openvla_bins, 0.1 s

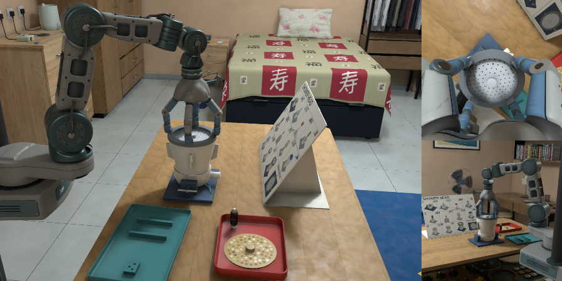R -56 -35 1229, -1 91 41, -10 41 -91, 127, tips 0 -72 157, 73 0 158, 0 73 158, -73 0 158. Base. Camera 675, 1 -91 -41

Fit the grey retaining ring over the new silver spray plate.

128 129 129 128 128 128 178 128 128 128 128 128 128 128 128 128 128 128 128 128 128 128
